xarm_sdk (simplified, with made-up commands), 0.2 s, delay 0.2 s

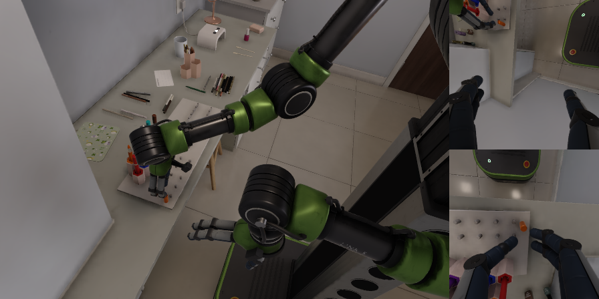R 478 58 76, -2 12 -99, -12 99 12, 20, tips 0 -19 145, 12 18 147, -12 18 147. L 246 222 206, 47 0 -88, -88 0 -47, 126, tips 0 75 145, 12 -74 147, -12 -74 147. Base. Camera 230 463 785, 13 -65 -75, -95 -31 11
right.set_servo_cartesian([478.4, 57.8, 75.8, 173.2, -0.1, -172.9])
right.set_gripper_position(132)
right.move_thumb(0.0, -18.8, 145.3)
right.move_index(11.5, 17.7, 146.9)
right.move_middle(-11.5, 17.9, 146.7)
left.set_servo_cartesian([246.0, 222.1, 206.4, -152.0, -0.1, -89.9])
left.set_gripper_position(850)
left.move_thumb(0.0, 75.2, 145.4)
left.move_index(11.5, -74.1, 146.5)
left.move_middle(-11.5, -74.1, 146.5)
base.move(0.0, 0.0, 0.0)

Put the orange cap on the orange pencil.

right.set_servo_cartesian([474.1, 61.6, 64.1, 173.2, -0.1, -173.4])
right.move_thumb(0.0, -18.9, 145.3)
right.move_index(11.5, 17.9, 146.9)
right.move_middle(-11.5, 17.7, 146.7)
left.set_servo_cartesian([246.0, 222.0, 206.4, -152.1, -0.1, -89.9])
